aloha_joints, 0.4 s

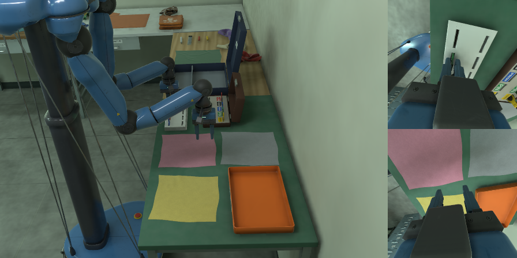R joints -18 13 98 0 -111 -72, 489 -79 142, 0 1 -100, 100 1 0, 50. L joints 32 -13 111 0 -98 58, 311 359 51, 0 0 -100, 100 0 0, 11. Torso joints 805. Base. Camera 505 -1400 1070, -4 83 -56, 100 1 -5
[0.556, -0.232, 1.941, -0.001, -1.709, 1.014, 0.12, -0.321, 0.234, 1.706, 0.004, -1.935, -1.256, 0.53, 0.805, 0.000, 0.000, 0.000]

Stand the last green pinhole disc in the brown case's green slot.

[0.555, -0.231, 1.942, -0.001, -1.712, 1.015, 0.03, -0.321, 0.234, 1.706, 0.004, -1.935, -1.256, 0.53, 0.805, 0.000, 0.000, 0.000]
